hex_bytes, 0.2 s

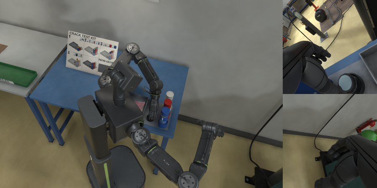R 482 1143 637, 0 100 0, 87 -1 50, 59, tips 13 4 105, 17 76 105, 3 75 106, -11 74 102, -23 77 91. L 138 1256 859, 0 100 0, 10 0 100, 75, tips 12 4 105, 18 -84 106, 3 -83 106, -10 -82 102, -22 -78 90. Base. Camera 1356, 5 78 63, 100 -6 0

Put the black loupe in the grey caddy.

8057FE7FE8008008000007FF7A37F58008607F580086B80180085A8028018447E284667F6698008008000008008177FA8017DC7EF8007EB7FB8007DC8018037E87F1800800800
